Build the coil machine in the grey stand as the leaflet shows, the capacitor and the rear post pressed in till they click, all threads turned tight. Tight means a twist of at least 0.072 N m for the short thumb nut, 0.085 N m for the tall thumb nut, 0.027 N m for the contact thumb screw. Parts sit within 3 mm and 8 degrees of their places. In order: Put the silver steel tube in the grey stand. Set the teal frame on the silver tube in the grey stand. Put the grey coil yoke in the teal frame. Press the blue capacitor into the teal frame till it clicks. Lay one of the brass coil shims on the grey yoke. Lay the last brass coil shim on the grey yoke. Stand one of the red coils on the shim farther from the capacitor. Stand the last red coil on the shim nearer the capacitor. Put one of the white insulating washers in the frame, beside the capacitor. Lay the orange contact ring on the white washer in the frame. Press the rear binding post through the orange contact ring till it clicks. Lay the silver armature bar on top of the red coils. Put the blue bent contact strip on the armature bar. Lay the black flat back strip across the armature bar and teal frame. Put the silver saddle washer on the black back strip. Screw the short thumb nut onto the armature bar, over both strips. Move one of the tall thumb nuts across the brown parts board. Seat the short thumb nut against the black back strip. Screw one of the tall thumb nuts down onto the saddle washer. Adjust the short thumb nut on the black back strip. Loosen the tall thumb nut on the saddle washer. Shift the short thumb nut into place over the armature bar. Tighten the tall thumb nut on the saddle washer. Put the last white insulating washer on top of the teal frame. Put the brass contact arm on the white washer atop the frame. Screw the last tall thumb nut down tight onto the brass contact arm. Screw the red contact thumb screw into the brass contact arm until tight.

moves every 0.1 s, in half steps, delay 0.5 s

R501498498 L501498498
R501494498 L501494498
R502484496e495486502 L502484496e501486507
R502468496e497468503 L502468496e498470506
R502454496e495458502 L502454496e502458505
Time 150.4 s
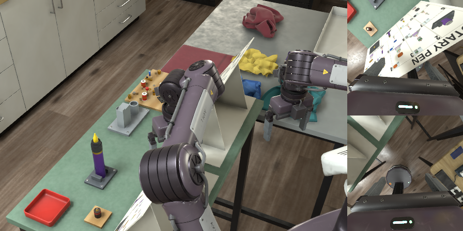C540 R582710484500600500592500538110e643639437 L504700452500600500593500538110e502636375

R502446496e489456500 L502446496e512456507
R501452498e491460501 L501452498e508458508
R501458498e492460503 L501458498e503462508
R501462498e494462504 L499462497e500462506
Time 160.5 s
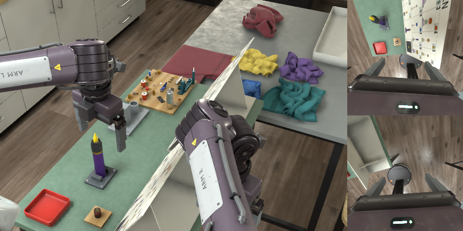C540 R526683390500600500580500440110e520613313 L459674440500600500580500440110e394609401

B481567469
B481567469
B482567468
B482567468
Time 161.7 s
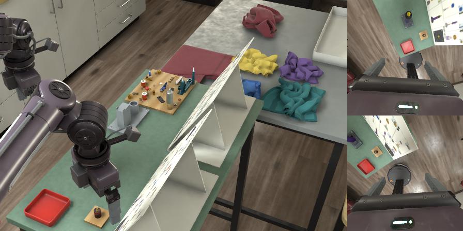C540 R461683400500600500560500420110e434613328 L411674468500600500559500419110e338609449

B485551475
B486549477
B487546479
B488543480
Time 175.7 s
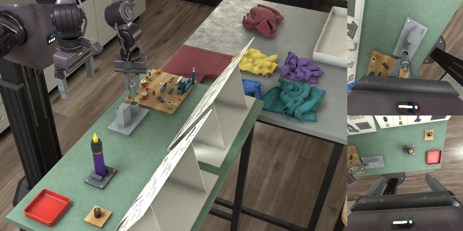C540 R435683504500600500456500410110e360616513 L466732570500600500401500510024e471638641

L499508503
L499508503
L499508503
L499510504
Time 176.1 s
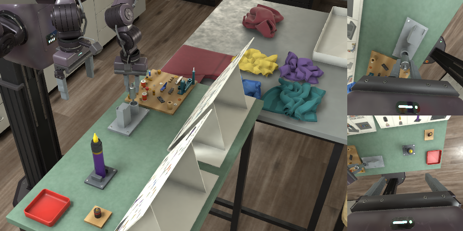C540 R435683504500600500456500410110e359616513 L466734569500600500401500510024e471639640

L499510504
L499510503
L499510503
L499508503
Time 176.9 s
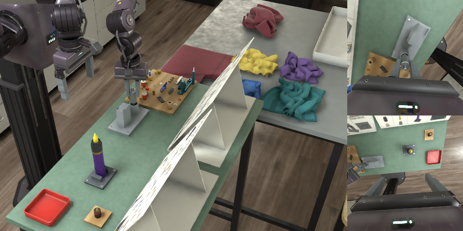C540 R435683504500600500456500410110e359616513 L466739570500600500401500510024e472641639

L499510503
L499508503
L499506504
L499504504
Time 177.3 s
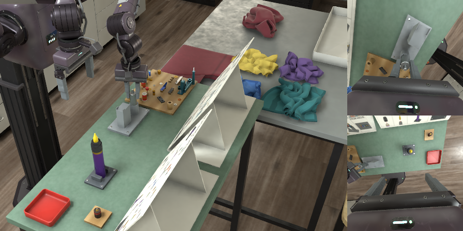C540 R435683504500600500456500410110e359616513 L466742570500600500401500510024e472642638

L499504503
L499504503
L499498503
hold
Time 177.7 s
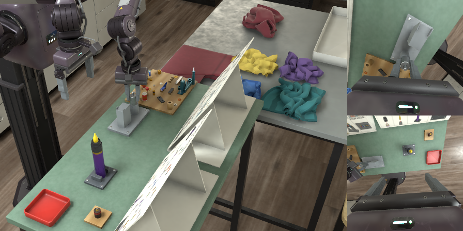C540 R435683504500600500456500410110e359616513 L466744569500600500401500510024e473643638

hold
hold
hold
hold
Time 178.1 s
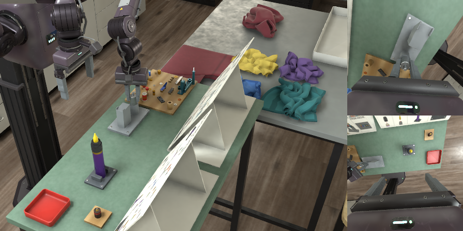C540 R435683504500600500456500410110e359616513 L466745570500600500401500510024e473644637

L499498503500500500510
L499498503499500498508
hold
hold
L499494503
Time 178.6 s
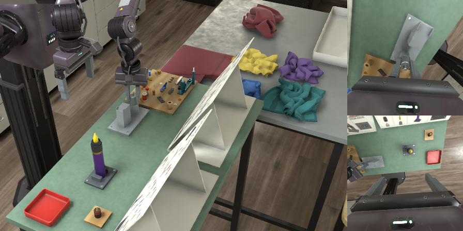C540 R435683504500600500456500410110e359616513 L466745570500600500401500510024e473644637

L499476504
L501456504
L502446506
L510450512500506500510
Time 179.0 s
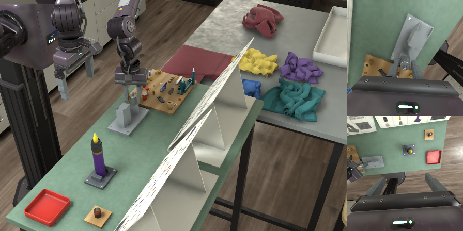C540 R435683504500600500456500410110e359616513 L466745570500600500401500510034e473644637

L531462526500526500500
L553476542500548500500e496474539
L567488552501572502500e495476544
L571494557501588502500e494480542
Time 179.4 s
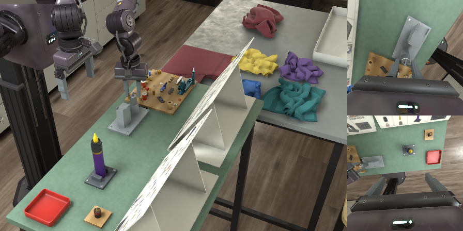C540 R435683504500600500456500410110e359616513 L466738570501600500401501510032e472641639

L568500556500592500500e494484535
L564504551500594500500e504500532
L561506548500594500500e517522534
L562510550500594500500e522532535
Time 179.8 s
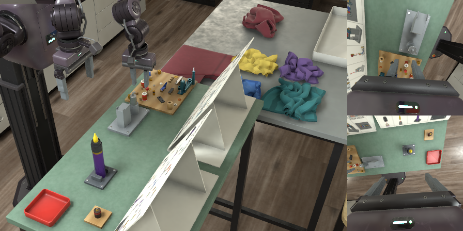C540 R435683504500600500456500410110e359616513 L475731576500600500407501536041e471636646

L565514553500594500500e520532531
L566518555500590500500e514526525
L560520550500576500500e512524519
L551522541499560498500e515530514
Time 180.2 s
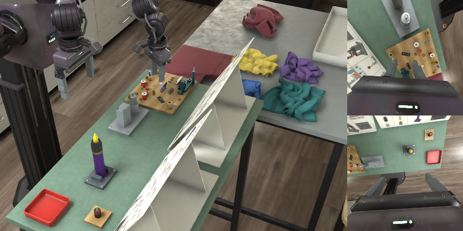C540 R435683504500600500456500410110e359616513 L490731588500600500453500588042e471633655

L536526528499538498500e515532508
L521526519500518500500
L509514510
L501502504499502498500
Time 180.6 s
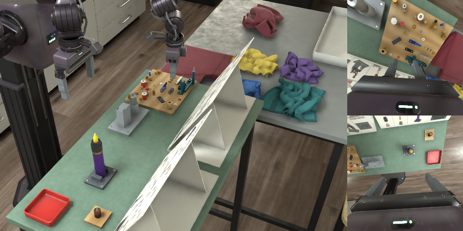C540 R435683504500600500456500410110e359616513 L505735599499600500520500598042e475639663

hold
L496498501500500500500
hold
L498504501500500500485
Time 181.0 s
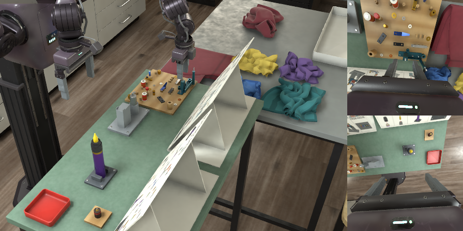C540 R435683504500600500456500410110e359616513 L512741604499600500543501590042e477645666

L498518501
L498532501e512528492
L498538501e515538495
L498538501e513534494
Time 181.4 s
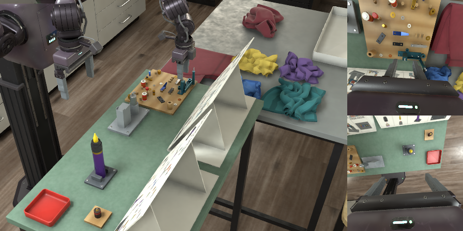C540 R435683504500600500456500410110e359616513 L512741605500600500543501590042e477645666

L499534503
L498526501
L498512501
L496502501
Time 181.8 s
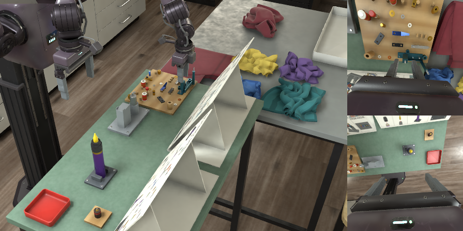C540 R435683504500600500456500410110e359616513 L512746604499600500543500590029e478648666

L496498501500500500484
L499498503
hold
hold
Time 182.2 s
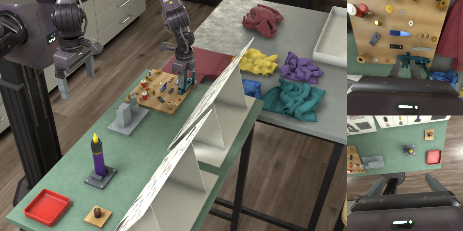C540 R435683504500600500456500410110e359616513 L512753604499600500543500590027e480653665

hold
hold
hold
L498498501500500500494
hold
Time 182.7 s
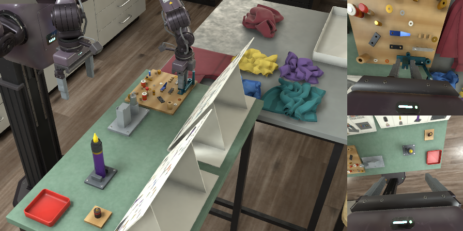C540 R435683504500600500456500410110e359616513 L512753604499600500543500590027e480653665

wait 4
L497498499
hold
hold
L499496503
L497476503
L496454501
L487436493
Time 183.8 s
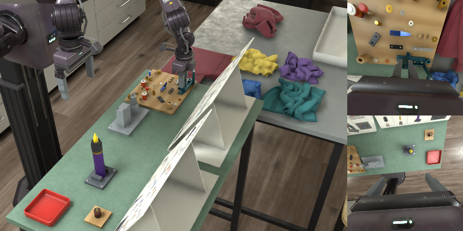C540 R435683504500600500456500410110e359616513 L512753604499600500543500590015e480653665

L476426484
L458428467
L441440452
L431452442e487470460
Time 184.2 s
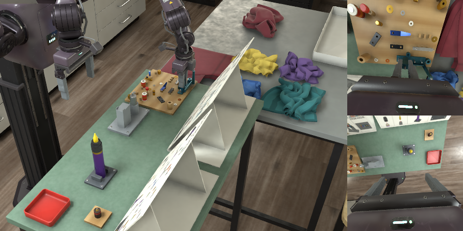C540 R435683504500600500456500410110e359616513 L512751604499600500543500590015e480652666

L426462439e481460452
L424468438e482466449
L424474438e486480448
L424480438e482480443
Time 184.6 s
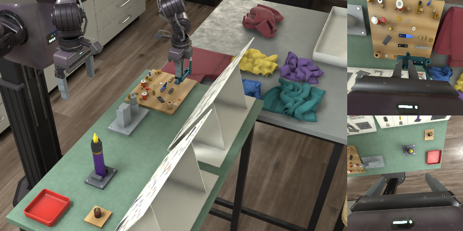C540 R435683504500600500456500410110e359616513 L507736600500600499543501590015e478646666

L424484438e477476440
L422486439e478486438
L421490437499502498500e480498437
L424496440e480502435
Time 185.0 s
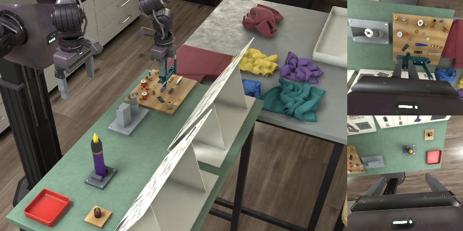C540 R435683504500600500456500410110e359616513 L492727586500600500544500590015e474638657

L430500444e478506438
L441504452e481510445
L451510463e484510455
L467514477
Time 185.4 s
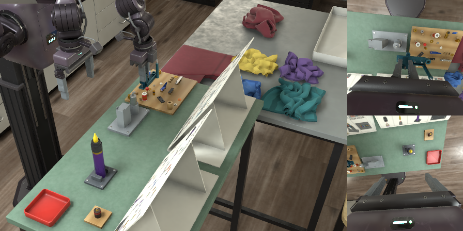C540 R435683504500600500456500410110e359616513 L475724572499600500544500590015e469634644

L482516489
L491508497
hold
hold
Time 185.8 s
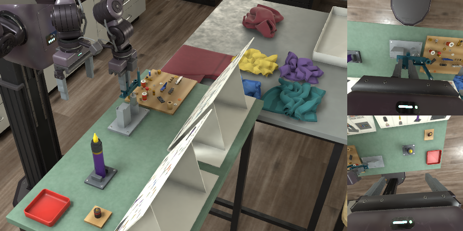C540 R435683504500600500456500410110e360616513 L459724559500600500544500590015e465634631

hold
hold
hold
L502500506
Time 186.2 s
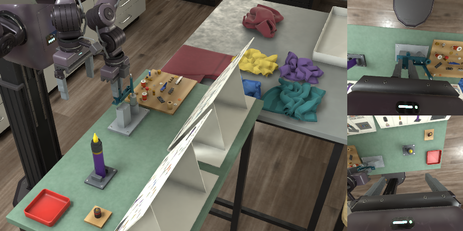C540 R435683504500600500456500410110e360616513 L454727555500600500544500590015e463636627

hold
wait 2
L501498502
L504498501
L508498500
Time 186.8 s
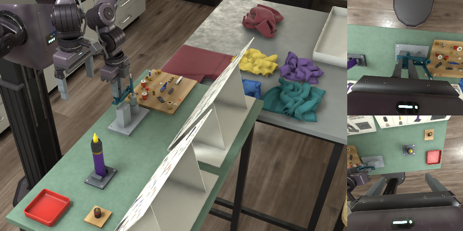C540 R435683504500600500456500410110e360616513 L454727555500600500544500590015e464636627

L510498499
L510498499
L510498497
L508498498500502500500
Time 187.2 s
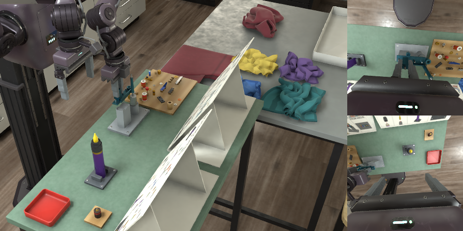C540 R435683504500600500456500410110e360616513 L455727555500600500544500590015e464636627

L504500501
L503506501
L501508502
L499506503
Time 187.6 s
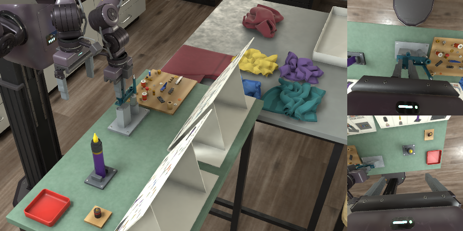C540 R435683504500600500456500410110e360616513 L457727554500600500544500590015e464636626

L497506503
L497506505
L499506504
L499510503
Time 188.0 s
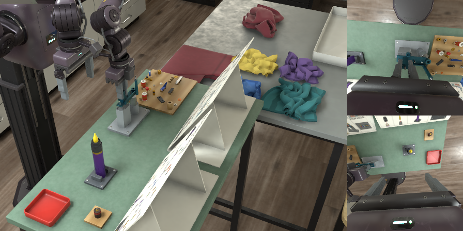C540 R435683504500600500456500410110e360616513 L459728553500600500545500589015e463637626

L499498504500500500500
L499496504498500501500
hold
hold
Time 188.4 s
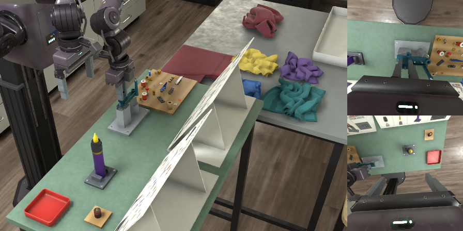C540 R435683504500600500456500410110e360616513 L459729553500600501545499589015e463638625

hold
hold
hold
L499500503
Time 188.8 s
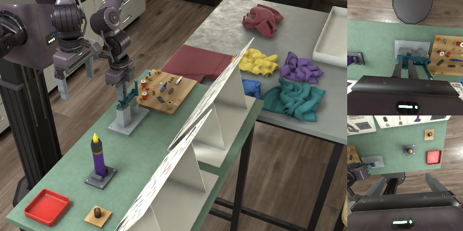C540 R435683504500600500456500410110e360616513 L459729553500600500545499589015e464638625

L499500503498500501500
L499504503
L499506503
L499510503
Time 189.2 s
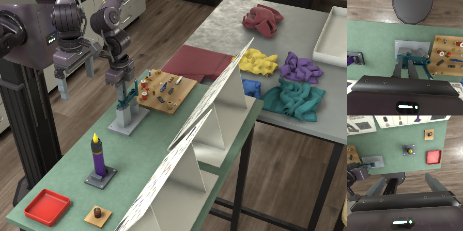C540 R435683504500600500456500410110e360616513 L458729553500600500545500589015e464638625

L499498503
hold
hold
hold
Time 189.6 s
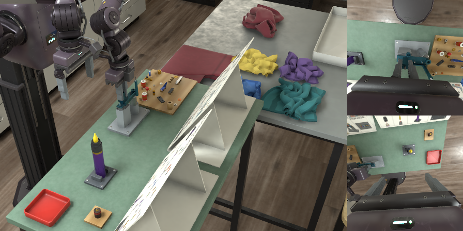C540 R435683504500600500456500410110e360616513 L458729553500600500545499589015e464638625

L499500503500500500500
hold
L497498505
L497494505498502501500
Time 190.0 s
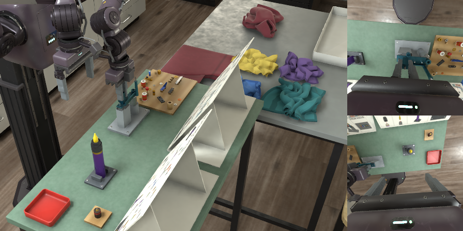C540 R435683504500600500456500410110e360616513 L459729553500600500545500589015e464638625

L497494505
L497498505
L499502503
L499506503
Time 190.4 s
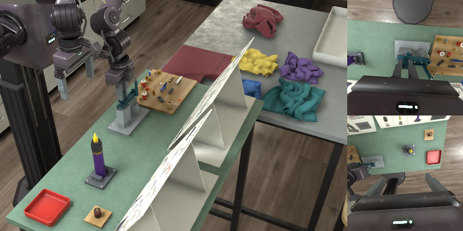C540 R435683504500600500456500410110e360616513 L458729553500600500545500589015e464638625

L499508503
L499512503
L499496503
hold
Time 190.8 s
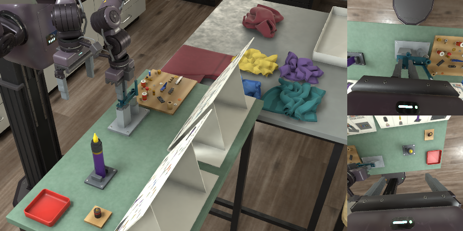C540 R435683504500600500456500410110e360616513 L458729553500600499546501589015e464638626

L501498504
hold
hold
L499498503500500500500
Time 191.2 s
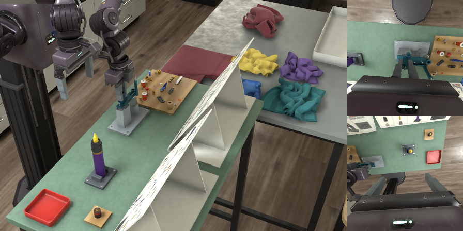C540 R434683504500600500456500410110e360616513 L458730553501600501546499589016e464638625

L499500503
L499500503500498500500
L499502503
L499504503
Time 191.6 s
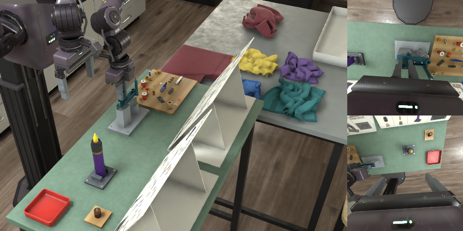C540 R435683504500600500456500410110e360616513 L458729553500600500546500589015e464638626

L499508503
L499512503
L499498503498500501500
hold
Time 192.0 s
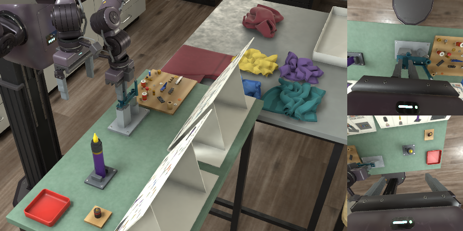C540 R435683504500600500456500410110e360616513 L458729553500600500545500589015e464638625

hold
hold
hold
hold
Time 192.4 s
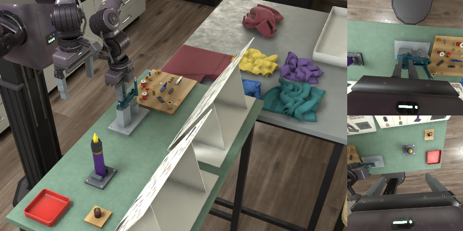C540 R434683504500600500456500410110e360616513 L458730553501600502545498589016e463638624

hold
L499500504
hold
L499504504
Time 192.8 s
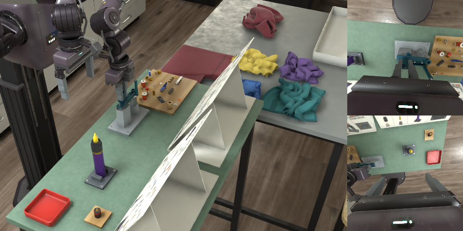C540 R435683504500600500456500410110e360616513 L458729553500600501545499589015e464638625

L499508504498500501500
L499512503
L499498503498500501500
hold
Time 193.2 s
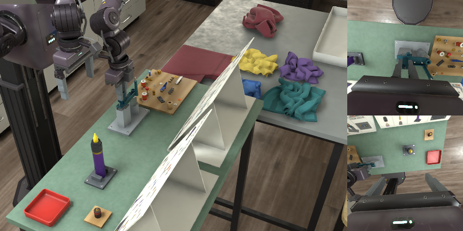C540 R435683504500600500456500410110e360616513 L458729553500600501545499589015e464638625

L501498504
hold
hold
hold
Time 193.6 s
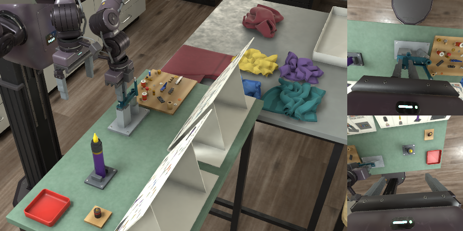C540 R434683504500600500456500410110e360616513 L458730553501600502545498589016e463638624

hold
L501498502498500501500
L501500502
L499504503
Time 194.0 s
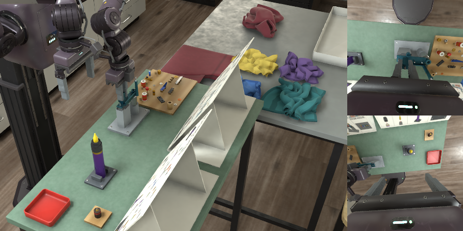C540 R435683504500600500456500410110e360616513 L458730553500600500545500589015e464638625

L499506503
L499508503
L499510503
L499508503
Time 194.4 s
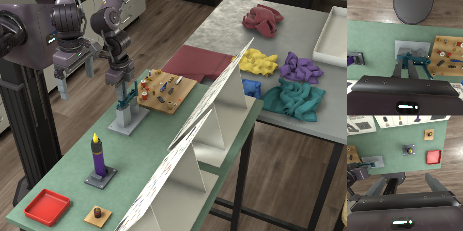C540 R435683504500600500456500410110e360616513 L458730553500600500545500589015e464638625

L499506503
L499504504
L499502504
hold
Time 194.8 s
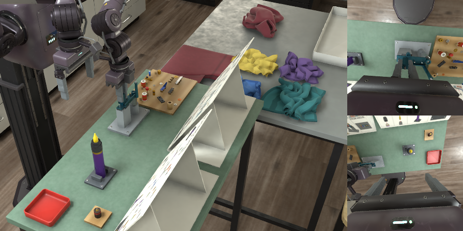C540 R435683504500600500456500410110e360616513 L458732553500600500545500589015e465639625

L499502503
hold
hold
L499498503
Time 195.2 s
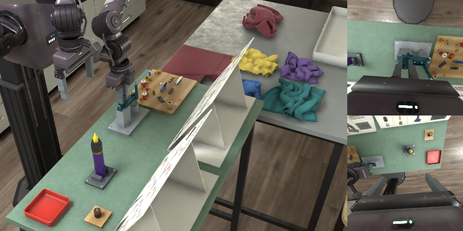C540 R435683504500600500456500410110e360616513 L458733553500600500545501589015e465640625

hold
hold
hold
L499498503500500500510
L499498503500500500506
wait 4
L499496504
L499480504
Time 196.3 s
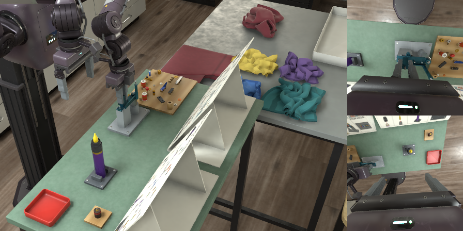C540 R435683504500600500456500410110e360616513 L458733553500600500545500589015e465640625

L499462504
L500444506498498501500
L506434511500492500506e485464517
L524440530500470500500e486458530
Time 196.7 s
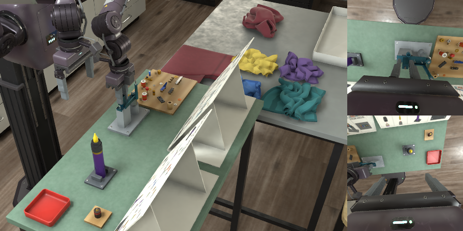C540 R435683504500600500456500410110e360616513 L458733553500600500545500589021e465640625

L541452550500444500500e500468548
L553472563500424500500e509478554
L558488565500414500500e515492554
L553502563500410500500e519504548
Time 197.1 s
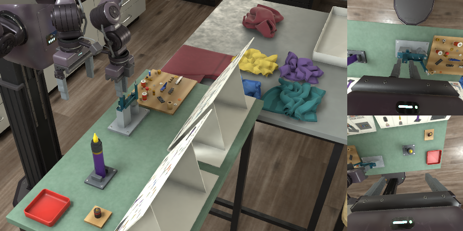C540 R435683504500600500456500410110e360616513 L459723553500600499544501590021e464637627

L548514558500410500500e518506543
L544522553502410499500e522514535
L541528550502410499500e529528533
L537538545499410498500e530538530
